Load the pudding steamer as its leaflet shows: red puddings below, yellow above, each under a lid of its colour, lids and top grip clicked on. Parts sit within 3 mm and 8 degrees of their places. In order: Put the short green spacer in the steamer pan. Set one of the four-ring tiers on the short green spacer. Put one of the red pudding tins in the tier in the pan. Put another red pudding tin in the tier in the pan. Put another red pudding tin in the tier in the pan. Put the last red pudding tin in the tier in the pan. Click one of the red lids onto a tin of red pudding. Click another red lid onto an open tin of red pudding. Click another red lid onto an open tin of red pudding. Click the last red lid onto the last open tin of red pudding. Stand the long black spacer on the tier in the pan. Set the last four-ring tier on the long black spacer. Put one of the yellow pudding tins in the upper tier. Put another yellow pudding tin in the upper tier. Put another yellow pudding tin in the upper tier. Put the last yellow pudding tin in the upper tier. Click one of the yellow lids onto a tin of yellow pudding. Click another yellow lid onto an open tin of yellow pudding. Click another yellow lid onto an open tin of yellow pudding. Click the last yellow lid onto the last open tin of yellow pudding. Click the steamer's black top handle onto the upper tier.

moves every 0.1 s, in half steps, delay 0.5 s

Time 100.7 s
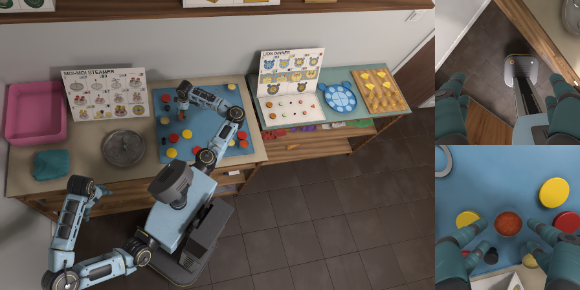C564 R503878482500600500484500401053t519466631i519534631m481535631r481465631e567816441 L422815329500600500554500584112t519566631i519434631m481434631r481566631e417779255

hold
R499514496
R499532496
R499550496
R500556497
R502550496
R503536497
R502520496
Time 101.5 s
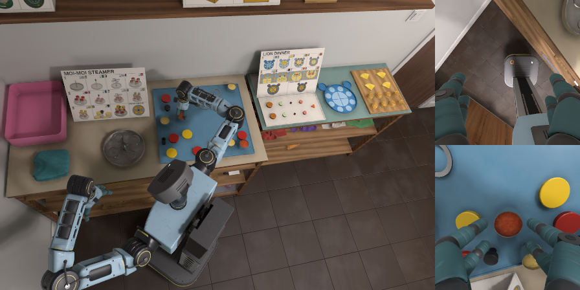C564 R502880482500600500484500401053t519466631i519534631m481535631r481465631e566816441 L422815329500600500554500584112t519566631i519434631m481434631r481566631e417779255

hold
hold
hold
Rt500506500i500494500m500494500r500506500
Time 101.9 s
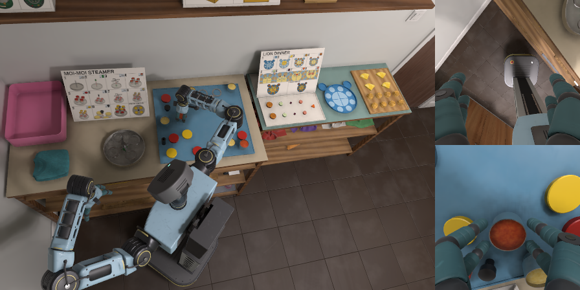C564 R502889482501600499484500401053t519466631i519534631m481535631r481465631e565817442 L422815329500600500554500584112t519566631i519434631m481434631r481566631e417779255

Rt500512500i500488500m500488500r500512500
Rt500512500i500488500m500488500r500512500
Rt500501500i500497500m500498500r500503500
Rt500504499i500492498m500492498r500508498
Rt500511496i500482494m500482494r500517494
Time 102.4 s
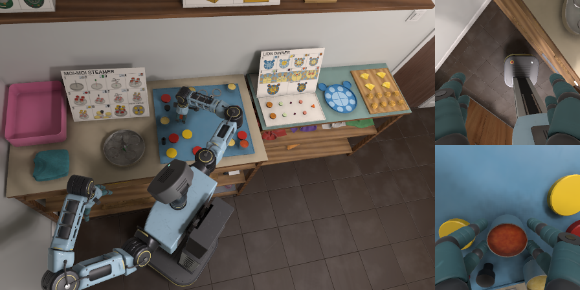C564 R502891482500600500484500401052t519466631i519534631m481535631r481466631e565817442 L422815329500600500554500584112t519566631i519434631m481434631r481566631e417779255

R499494498t500516495i500476492m500476492r500524492
R493468495i500478492r500523492
R484438490r500522492
R461412478t500513496
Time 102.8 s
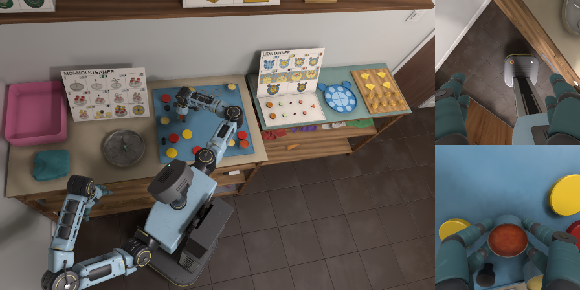C564 R502891482500600500484500401038t519473631i519527631m481528631r481473632e565817442 L422815329500600500554500584112t519566631i519434631m481434631r481566631e417779255

R435404466502502499500
R403426451502504499500
R381456443
R369482435500504500500
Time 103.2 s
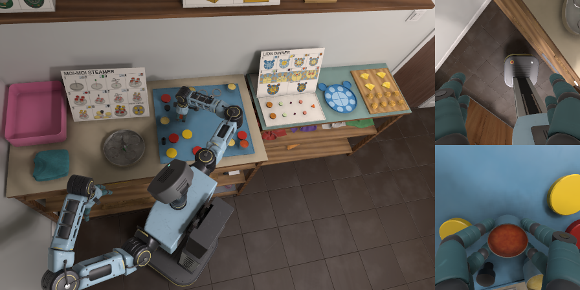C564 R502888482500600500484500401034t519476630i519525631m481526631r481475631e565817442 L422815329500600500554500584112t519566631i519434631m481434631r481566631e417779255

R365492433e396498532
R368490433498504501500e388496526
R369480435500504503500e385492516
R382452440e391486508
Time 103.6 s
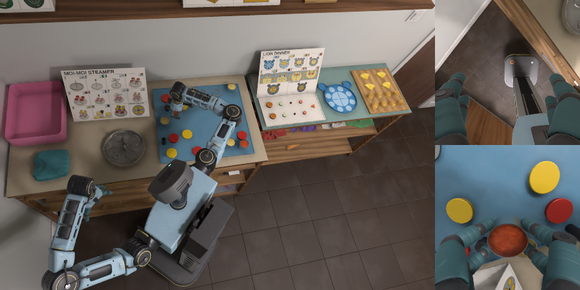C564 R490874476501600501482501402033t519476630i519525631m481525631r481475631e558816445 L422815329500600500554500584112t519566631i519434631m481434631r481566631e417779255

R394422446500502503500e401474500
R406398451501502502500
R412388454501504502500
R410390453
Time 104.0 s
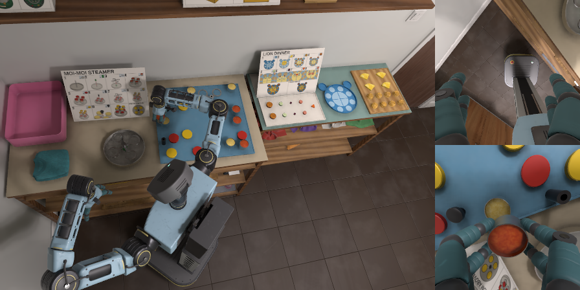C564 R467872465501600500480500402033t519476630i519525631m481525631r481475631e539816450 L422815329500600500554500584112t519566631i519434631m481434631r481566631e417779255

R405404452
R391444445500502500500
R383484442501504502500
R393512444
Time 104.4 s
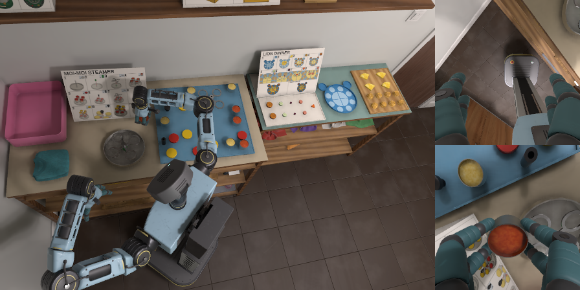C564 R448859456501600500479500402033t519476630i519525631m481525631r481475631e522811449 L422815329500600500554500584112t519566631i519434631m481434631r481566631e417779255

R412520454
R447514471
Re475494482
hold
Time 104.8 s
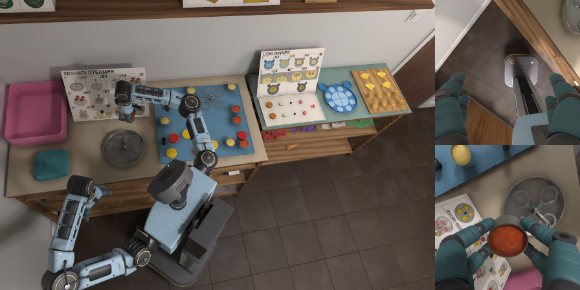C564 R431845447501600500477500403033t519476630i519525631m481525631r481475631e503806443 L422815329500600500554500584112t519566631i519434631m481434631r481566631e417779255

hold
R503500500
R503504500
R501520502
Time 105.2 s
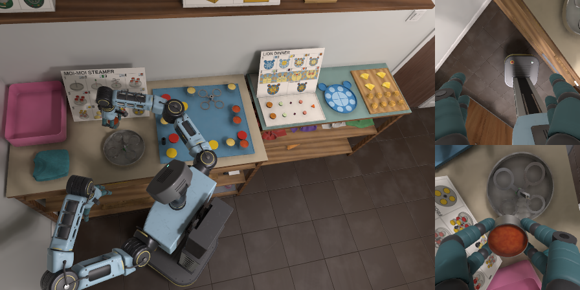C564 R416848440501600500476501403033t519476630i519525631m481525631r481475631e491806436 L422815329500600500554500584112t519566631i519434631m481434631r481566631e417779255

R504542505498502501500
R504570505
R504590502
R503602500500500500500
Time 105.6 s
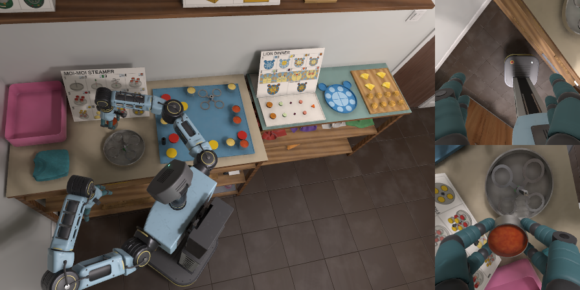C564 R416848440500600501476501403033t519476630i519525631m481525631r481475631e492805436 L422815329500600500554500584112t519566631i519434631m481434631r481566631e417779255

R502602499
R502594499
R503582497
R504562499e499522498
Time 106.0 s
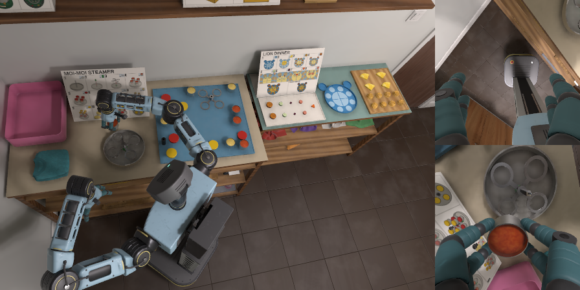C564 R416856441500600500475500403033t519476630i519525631m481525631r481475631e493810437 L422815329500600500554500584112t519566631i519434631m481434631r481566631e417779255

R504544499
R503524500
hold
hold
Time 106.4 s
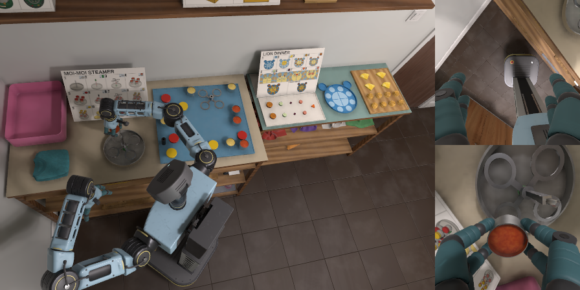C564 R416874441500600500475500403033t519476630i519525631m481525631r481475631e493818438 L422815329500600500554500584112t519566631i519434631m481434631r481566631e417779255

Rt499512496i501478492m501478492r501522492
Ri501478492m501478492r501522492
Ri501478492m501478492r501522492
Ri501478492m501478492r501522492
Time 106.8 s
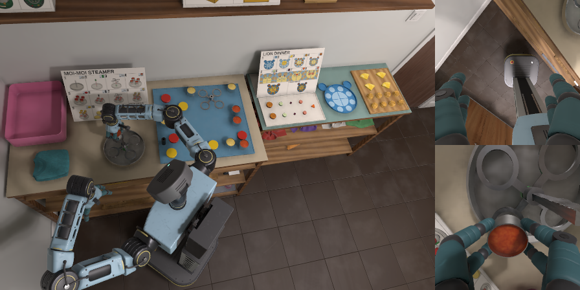C564 R416881441500600500475500403033t519476630i519525631m481525631r481475631e493820438 L422815329500600500554500584112t519566631i519434631m481434631r481566631e417779255

R504498499i501479492m501478492r501522492
Ri501479492m501478492r501522492
Ri501479492m501478492r501522492
Ri501479492m501478492r501522492
Ri501479492m501478492r501522492
Ri501479492m501478492r501522492
Ri501479493m501478492r501522492
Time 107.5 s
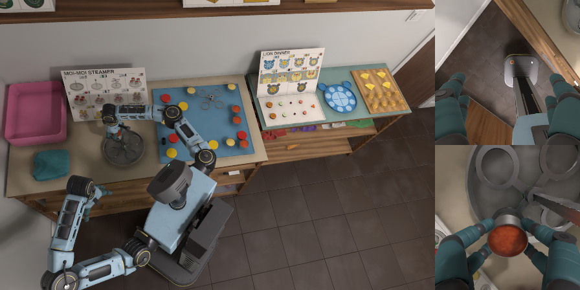C564 R416882441500600500475500403033t519475630i519525630m481525630r481475631e493820438 L422815329500600500554500584112t519566631i519434631m481434631r481566631e417779255

Ri501479493m501478492r501522492
R502500499i501479493m501478492r501522492
R502504499i501479493m501478492r501522492
R502506499i501479493m501478492r501522492
R503508500i501479493m501478492r501522492
R503510500i501479493m501478492r501522492
R503512500i501479493m501478492r501522492
R502512499i501479493m501478492r501522492
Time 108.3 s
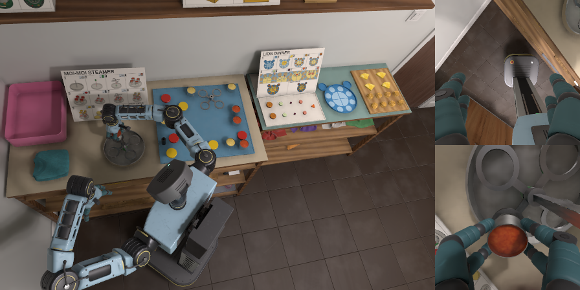C564 R416882441500600500475500403033t519475630i519525630m481525630r481475631e493820438 L422815329500600500554500584112t519566631i519434631m481434631r481566631e417779255

R502514499i501479493m501478492r502522492
R503512497i502479493m502478492r502522492
R504512499i502479493m502478492r502522492
R504508499i502479493m502478492r502522492
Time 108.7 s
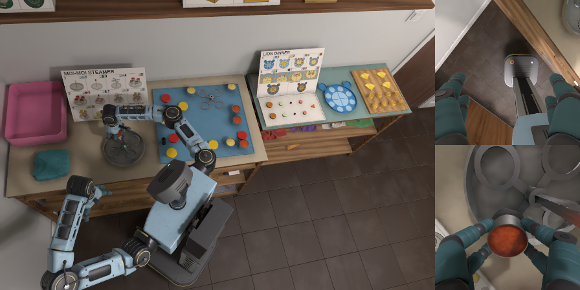C564 R416884441500600500475500403033t519475630i519525630m481525630r481475631e493821438 L422815329500600500554500584112t519566631i519434631m481434631r481566631e417779255

Ri502479493m502478492r502522492
Ri502479493m502478492r502522492
Ri502479493m502478492r502522492
Ri502479493m502478492r502522492
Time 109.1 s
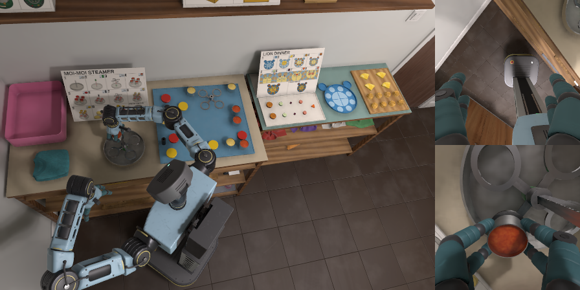C564 R416886441500600500475500403033t519475630i519525630m481525630r481475631e493822437 L422815329500600500554500584112t519566631i519434631m481434631r481566631e417779255

Rt499510498i501483495m501482494r501518494
Rt500504499i501493498m501493498r501507498
Rt500499500i500501500m500501500r500499500
Rt500497500i500503500m500503500r500497500
Rt500495500i500505500m500505500r500496500
Rt500492500i500508500m500508500r500492500
Rt500493501i500508501
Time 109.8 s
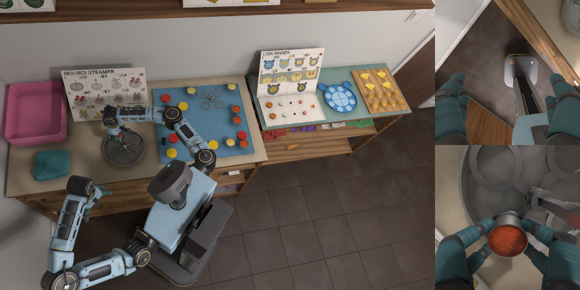C564 R416887441500600500475500403034t519475630i519525630m481526630r481475631e493822437 L422815329500600500554500584112t519566631i519434631m481434631r481566631e417779255

Rt500496501i500505501r500495500
R502494499m500502500
R506468500
R510434502500502500500m500500501
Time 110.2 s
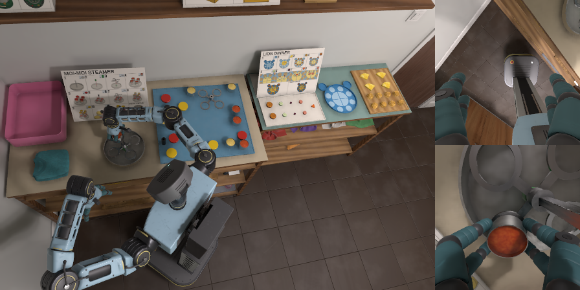C564 R416887441500600500475500403044t519470630i519530630m481530630r481470631e493823437 L422815329500600500554500584112t519566631i519434631m481434631r481566631e417779255

R514392504
R515362503500504500500e509442508
R517342504e508430504
R522340505500506500500
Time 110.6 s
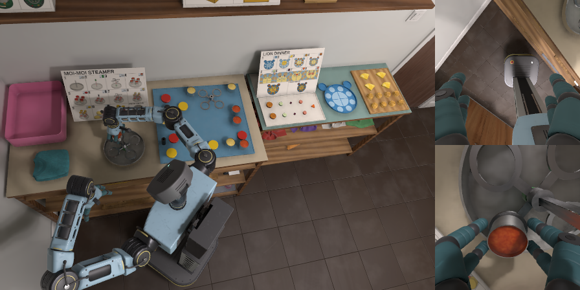C564 R416886441500600500475500403053t519466631i519535631m481535630r481466631e493822438 L422815329500600500554500584112t519566631i519434631m481434631r481566631e417779255

R553372516499512498500
R590416529499522498500
R625466543499532498500
R646500552499536498500
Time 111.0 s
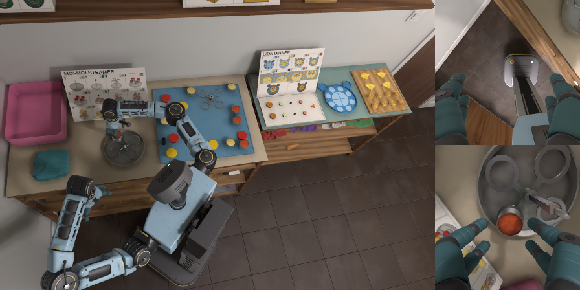C564 R419865442499600500473500404053t519466631i519535631m481535631r481465631e496813440 L422815329500600500554500584112t519566631i519434631m481434631r481566631e417779255

R654520556499538498500e646516537
R656528554497538497500e644516522
R654532553497540497500
R653532551497540497500
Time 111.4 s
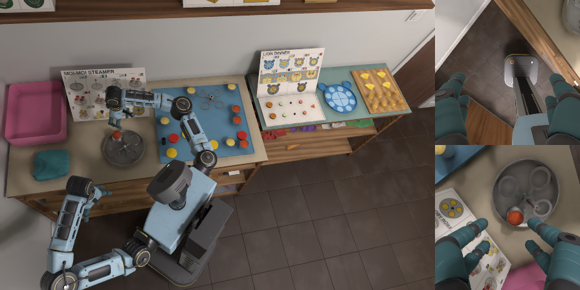C564 R431848446499600501463500407053t519466631i519535631m481535631r481465631e507807445 L422815329500600500554500584112t519566631i519434631m481434631r481566631e417779255

R654532553499540498500
R656530552500540497500
R657530553500538497500
R656530552499538496500
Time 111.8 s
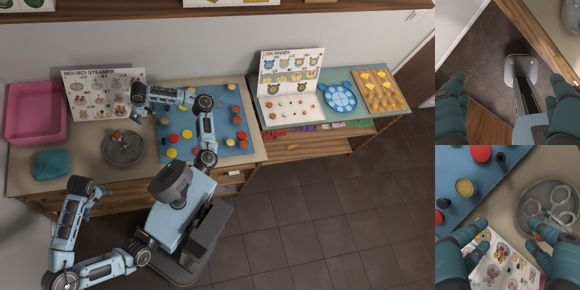C564 R457852456499600501443500418053t519466631i519535631m481535631r481465631e533810450 L422815329500600500554500584112t519566631i519434631m481434631r481566631e417779255

R654530553499540498500
R654532553499540498500
R654532553499540498500
R656530552500538497500e573512438 Le498500501
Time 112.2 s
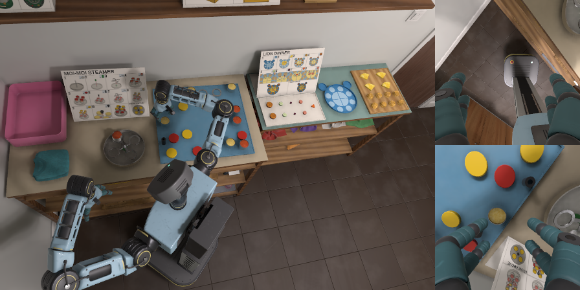C564 R483858465499600501425500434053t519466631i519535631m481535631r481465631e557814446 L422815329500600500554500584112t519566631i519434631m481434631r481566631e417779255

R654530553500538497500
R653530551502540499500
R653530551500540497500
R655530550502540499500
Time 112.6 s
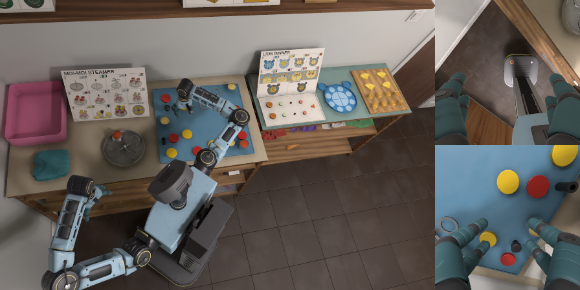C564 R509863475499600500412499453053t519466631i519535631m481535631r481465631e575816435 L422815329500600500554500584112t519566631i519434631m481434631r481566631e417779255

R656530552500538497500e521508472
R654530553502538499500
R654530553502540499500
R650528551502540499500
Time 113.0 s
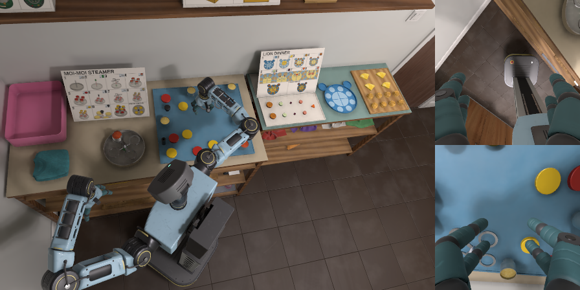C564 R535869485499600500403499474053t519466631i519535631m481535631r481465631e585817426 L422815329500600500554500584112t519566631i519434631m481434631r481566631e417779255

R634524544502534496500
R612520537502528496500
R572512523503518497500
hold
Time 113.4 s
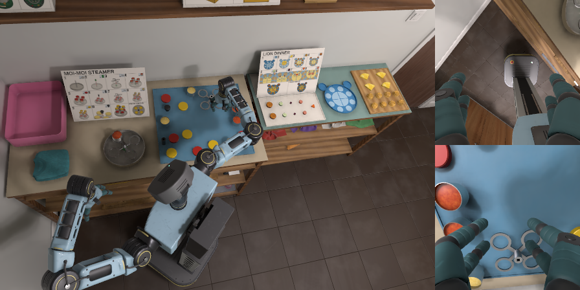C564 R562874494499600499400499497053t519466631i519535631m481535631r481465631e588818422 L422815329500600500554500584112t519566631i519434631m481434631r481566631e417779255

hold
R502498499
hold
hold
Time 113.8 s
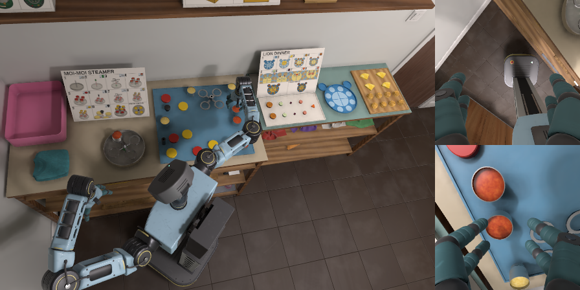C564 R582878501499600499401499515053t519466631i519535631m481535631r481465631e586818425 L422815329500600500554500584112t519566631i519434631m481434631r481566631e417780255

hold
hold
R497498497
hold
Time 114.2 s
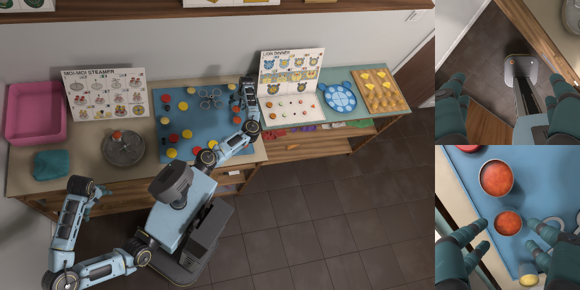C564 R583878502500600500401500516053t519466631i519535631m481535631r481465631e585818425 L422815329500600500554500584112t519566631i519434631m481434631r481566631e417779255

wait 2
R502524499
R502546499
R502558499
R500552497
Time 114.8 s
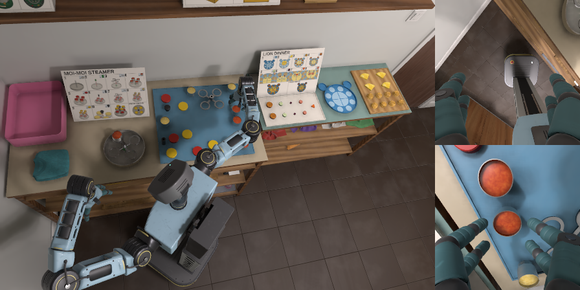C564 R583878502500600500401500516053t519466631i519535631m481535631r481465631e586818425 L422815329500600500554500584112t519566631i519434631m481434631r481566631e417779255

R500538497
R500526497
R500514497
hold
hold
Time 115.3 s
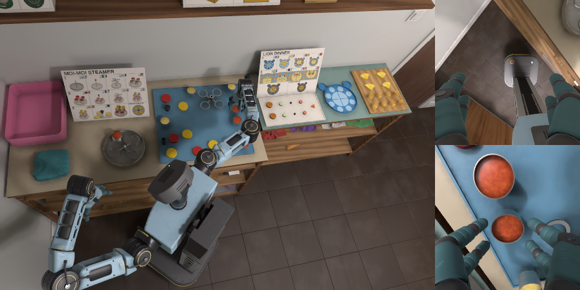C564 R583886502500600500401500516053t519466631i519535631m481535631r481465631e584820426 L422815329500600500554500584112t519566631i519434631m481434631r481566631e417779255

hold
Rt500506500i500494500m500494500r500506500
Rt500512500i500488500m500488500r500512500
Rt500512500i500488500m500488500r500512500
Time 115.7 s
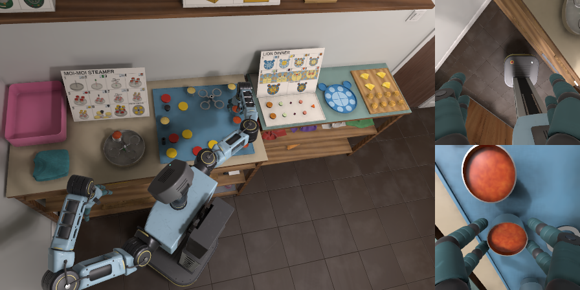C564 R583891502500600500401500516053t519466631i519535631m481535631r481465631e584820427 L422815329500600500554500584112t519566631i519434631m481434631r481566631e417779255

Rt500501500i500498500m500498500r500501500
Rt500503499i500493498m500494498r500504499
Rt500509497i500484495m500484495r500514496
R500494497t500516494i500476491m500476491r500523492
R493466495499498498500i500478493
